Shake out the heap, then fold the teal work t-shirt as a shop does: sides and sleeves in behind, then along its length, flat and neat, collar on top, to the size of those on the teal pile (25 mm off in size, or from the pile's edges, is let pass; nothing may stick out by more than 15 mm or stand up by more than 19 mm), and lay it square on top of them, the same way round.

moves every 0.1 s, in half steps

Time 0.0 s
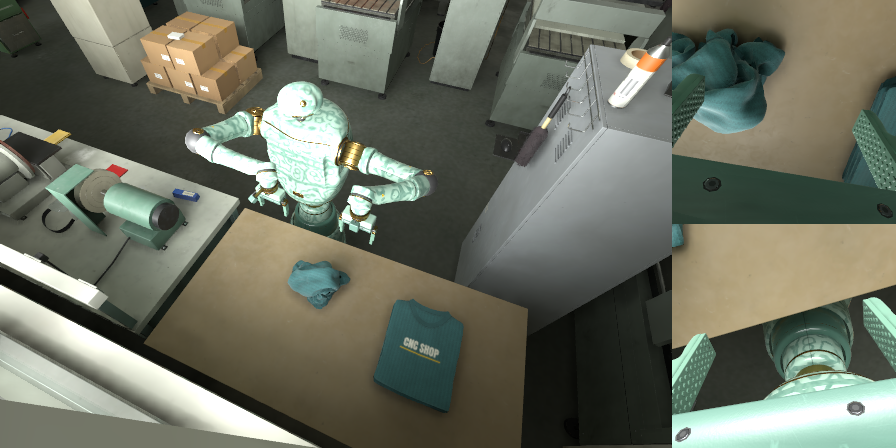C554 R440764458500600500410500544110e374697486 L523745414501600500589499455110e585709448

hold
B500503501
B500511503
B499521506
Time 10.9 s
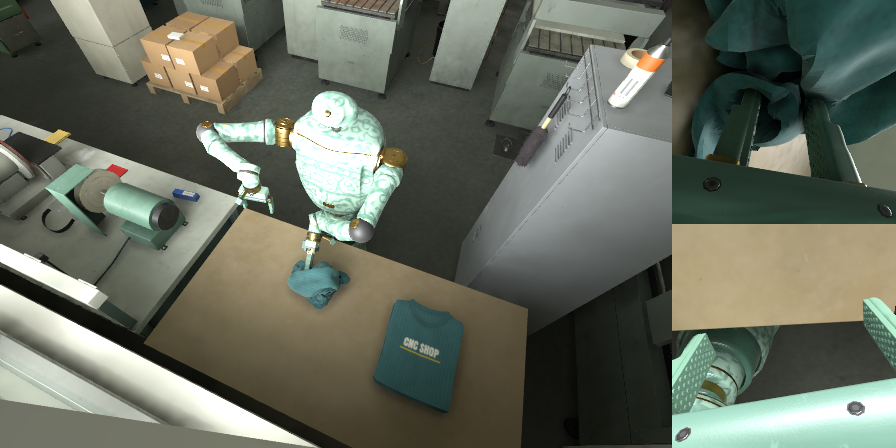C554 R422768461500600500402500521110e372710514 L474811412480557420486418444033e528737415

hold
L500498500500500500490
hold
L500498500500500500497
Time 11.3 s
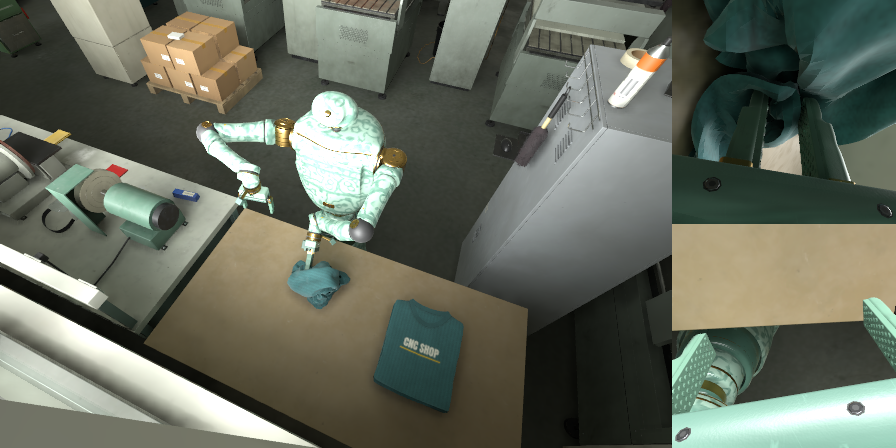C554 R422768462500600500402500521110e372710514 L474811412480557421486418444020e528737415

hold
L502500499500500500490
hold
L501500502500500500497
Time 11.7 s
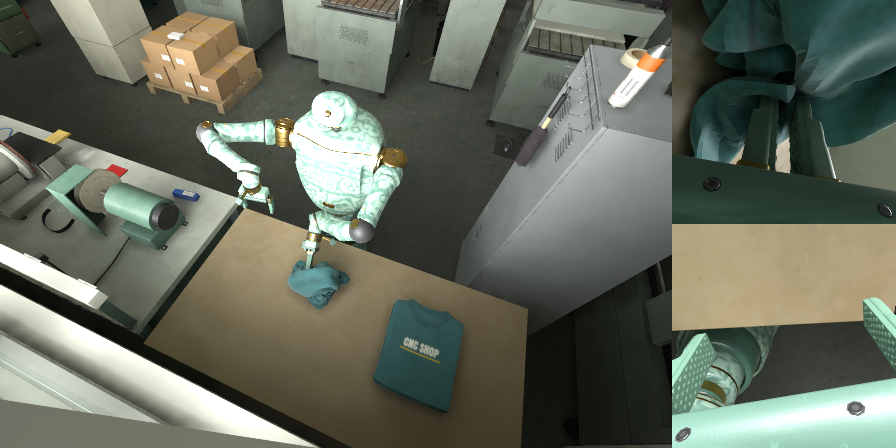C554 R422768461500600500402500521110e372710514 L474811412480557421486418444005e528737415

hold
L500498500500500500504
L500498500500500500495
hold
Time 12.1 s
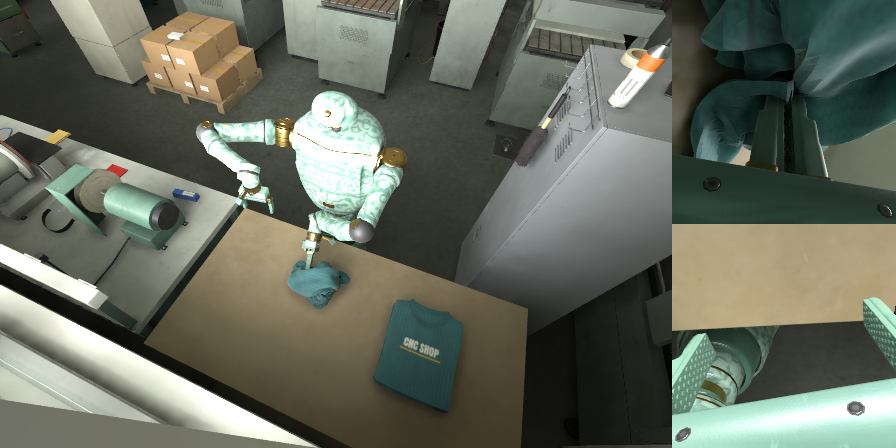C554 R422768461500600500402500521110e372710514 L474811412480557421486418444003e528737415

hold
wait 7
L501492502503500501500
L501484504
L502470508506502498500
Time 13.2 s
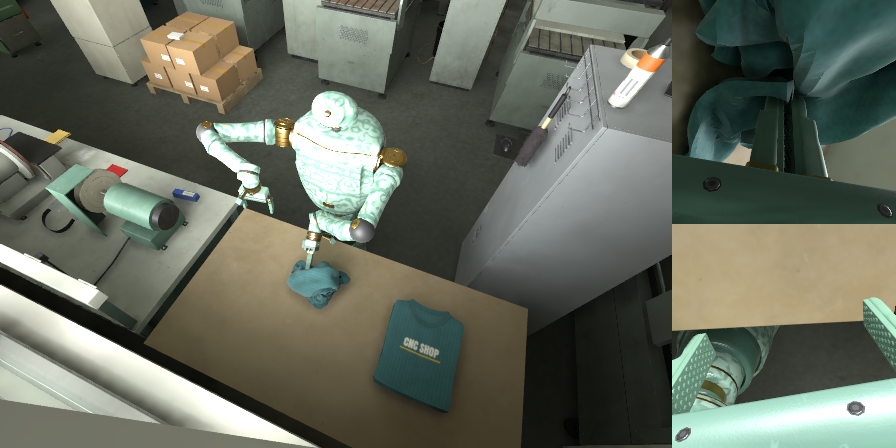C554 R422768461500600500402500521110e372710514 L474809412480558421486419443003e529736414

L503458510510502497500
L503446510511502496500
L503438510513502496500
L502436508514502498500
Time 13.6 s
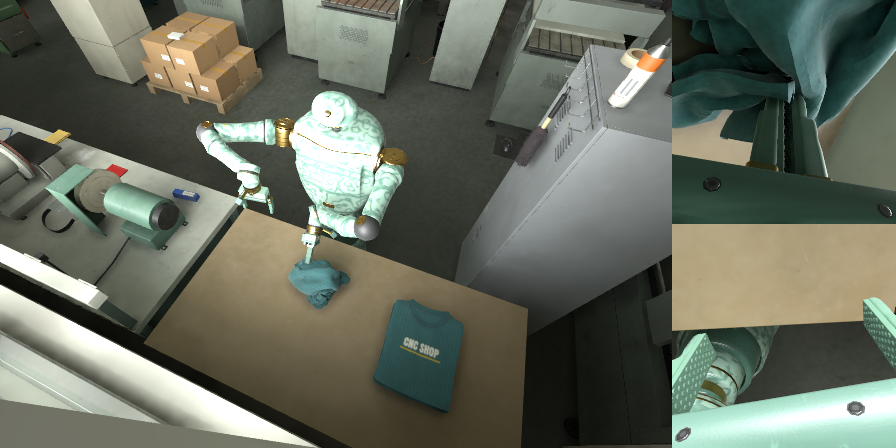C554 R422768461500600500402500521110e372710514 L475798415480565427483424437003e532727411

L502436506514502498500e520442490
L501436504513502496500
L499436503513504496500
L501436502513504496500
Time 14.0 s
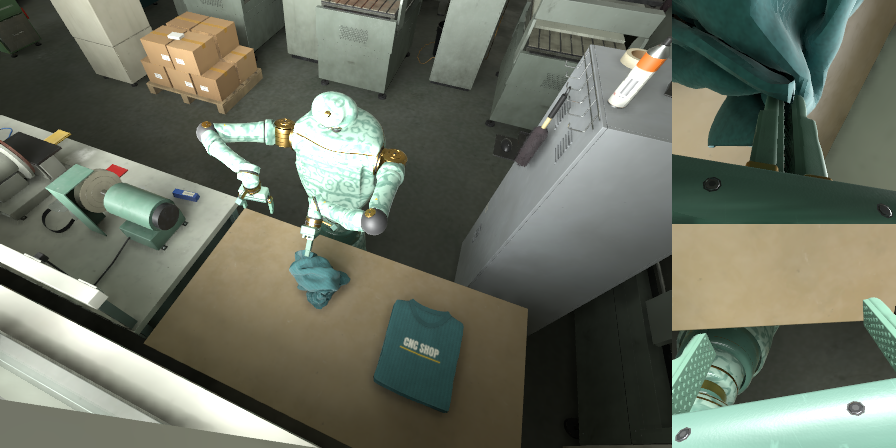C554 R422768461500600500402500521110e372711514 L475784416480573434479432430003e537715409

L503436501511502496500
L502436499511502496500
L501436497513502496500
L501436497513502496500
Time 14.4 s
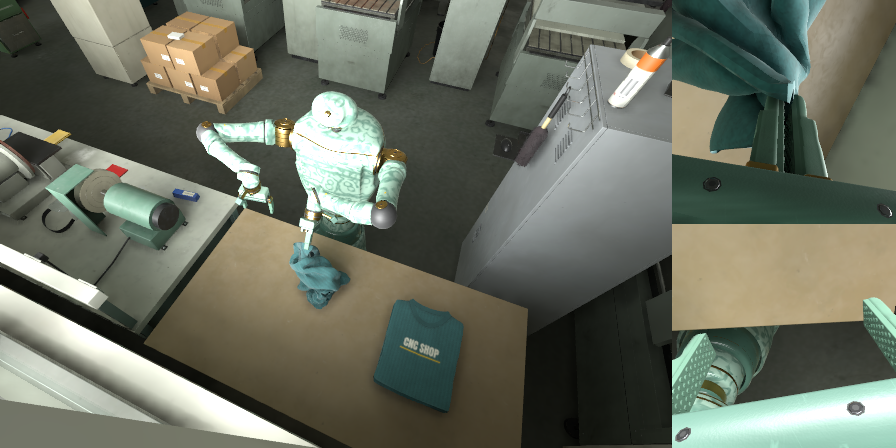C554 R422768461500600500402500521110e372711514 L476770415482579442476439424003e544705409

L501436497511502496500
L503436495511502494500
L503436495513504494500
L502436493513504496500
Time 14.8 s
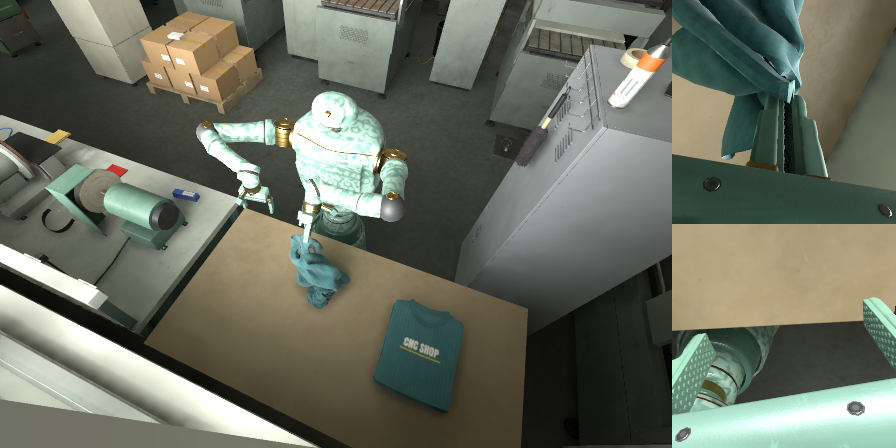C554 R422768462500600500402500521110e372711514 L476756414484585450472447420003e549696410

L504436492511502496500
L504438492511502496500e518480505
L503436491511502496500
L503436489511502496500
